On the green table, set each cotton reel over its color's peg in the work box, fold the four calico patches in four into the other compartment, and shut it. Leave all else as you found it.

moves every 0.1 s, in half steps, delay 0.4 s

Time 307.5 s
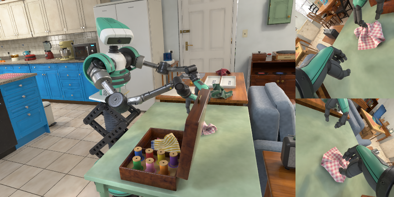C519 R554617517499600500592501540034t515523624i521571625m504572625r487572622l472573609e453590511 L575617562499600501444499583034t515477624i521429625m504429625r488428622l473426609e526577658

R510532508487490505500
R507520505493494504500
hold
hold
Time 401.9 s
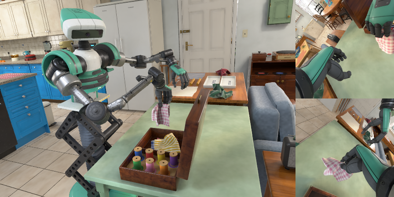C519 R511601521500600500535499594000t515538625i522551626m504549625r487547622l472549609e435586468 L540588559500600500437500578048t515484624i521422625m504422625r487421622l473420609e481559648

R530508467500504500500
R525508464
R518508461500502498500
R507510458500502498500
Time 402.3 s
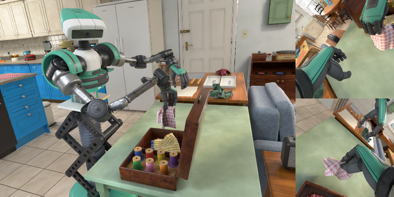C519 R518603515500600501538499593000t515538625i522551626m504549625r487547622l472549609e437583467 L540588559500600500437500578048t515484624i521422625m504422625r487421622l473420609e481559648

R497512458502504500500
R489512457
R487510458503502497500
R483512459
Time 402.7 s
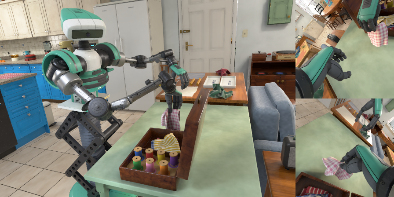C519 R523605507500600501539499592000t515538625i522551626m504549625r487547622l472549609e439581467 L540588559500600500437500578048t515484624i521422625m504422625r487421622l473420609e481559648

R483512459502502500500
R483512459502502500500
R483512459504502499500
R483510459504502499500
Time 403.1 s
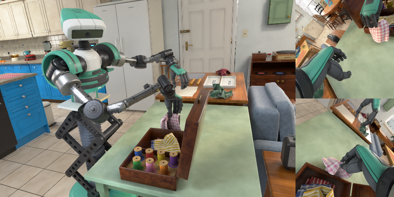C519 R521607498502600503541497591000t515538625i522551626m504549625r487547622l472549609e435582463 L540588559500600500437500578048t515484624i521422625m504422625r487421622l473420609e480559648

R483512461504500499500
R483512459503500497500
R483514459504500499500
R483512459504502499500
